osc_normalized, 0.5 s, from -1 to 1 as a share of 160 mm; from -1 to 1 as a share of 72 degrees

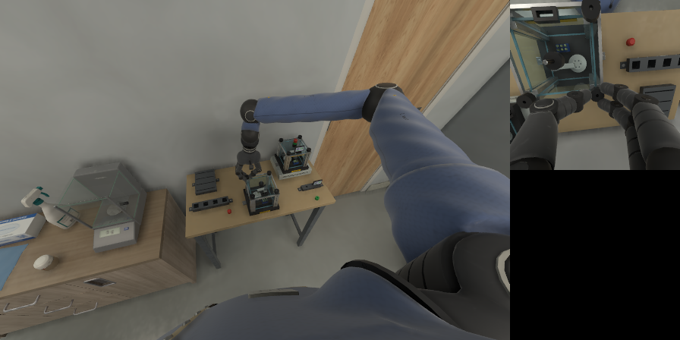R 705 -130 165, 1 7 -100, 14 99 7, 11, tips 0 -17 175, 15 18 178, -15 15 178. Base. Head -14 48. Camera 134 -26 857, 64 -16 -75, -25 -97 0

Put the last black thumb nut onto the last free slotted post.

[-0.020, 0.010, -0.001, 0.002, -0.004, -0.669, 1.00, 0.000, 0.000, 0.000, 0.000, 0.000, 0.000, 0.000, 0.000, 0.000, 0.000, 0.000, 0.000, 0.000, 0.000]
